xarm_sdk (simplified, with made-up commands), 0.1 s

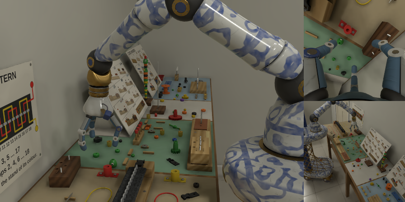R 610 -98 104, 8 1 -100, 99 7 8, 96, tips 0 -56 147, 48 28 146, -49 28 146. Base. Camera 294 818 503, 15 -95 -27, -99 -15 -1
arm.set_servo_cartesian([609.8, -97.6, 103.6, 175.3, -0.1, 94.0])
arm.set_gripper_position(572)
arm.move_thumb(0.0, -55.5, 146.8)
arm.move_index(48.5, 27.7, 146.4)
arm.move_middle(-48.6, 27.7, 146.4)
base.move(0.0, 0.0, 0.0)

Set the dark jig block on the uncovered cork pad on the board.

arm.set_servo_cartesian([664.8, -73.4, 99.3, 173.3, 0.2, 95.5])
arm.set_gripper_position(575)
arm.move_thumb(0.0, -55.8, 146.9)
arm.move_index(48.8, 27.8, 146.4)
arm.move_middle(-48.9, 28.5, 146.5)
base.move(0.0, 0.1, 0.0)
